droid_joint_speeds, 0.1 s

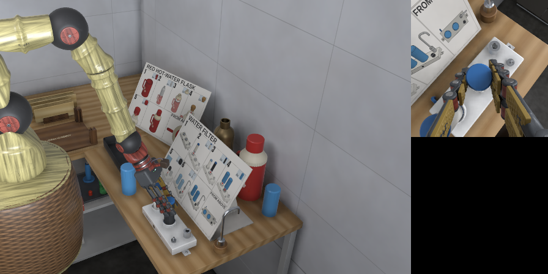R joints 1 -11 88 88 63 -22 152, 480 -101 110, 40 -35 -85, -64 -77 1, 33. Torso joints 392. Camera 85 -1185 1156, 36 76 -55, 92 -39 5

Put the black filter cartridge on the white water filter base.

[-0.01, 0.01, 0.00, -0.01, 0.00, 0.00, 0.00, 0.59, 0.000]
